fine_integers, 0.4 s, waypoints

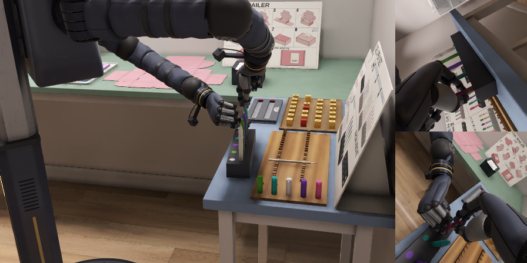R 496 -185 132, 0 0 -100, 34 94 0, 1, tips 15 39 124, 24 54 125, 7 55 125, -10 43 56, -22 42 51. L 495 -185 67, 72 -65 -26, 67 74 0, 0, tips 15 -36 124, 16 -54 125, 7 -45 63, -10 -43 56, -22 -42 51. Base. Camera -205 -1308 615, 40 83 -39, 89 -45 -5
49560,-18540,13204,5400,30919,45,95,1500,3872,12383,2381,5426,12543,651,5506,12492,-998,4297,5582,-2190,4186,5065,49531,-18535,6714,6717,17347,-5137,0,1507,-3610,12394,1632,-5437,12480,657,-4489,6267,-964,-4281,5574,-2195,-4201,5084,0,0,0

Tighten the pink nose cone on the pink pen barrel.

49437,-18447,13271,11592,29247,70,0,1601,4573,12182,2281,5028,12443,552,5104,12389,-1004,4351,5554,-2157,4202,5037,49430,-18420,6680,6720,17355,-5138,0,1733,-5319,11780,1913,-3871,11804,653,-4492,6260,-974,-4304,5569,-2162,-4203,5075,-3,2,-2
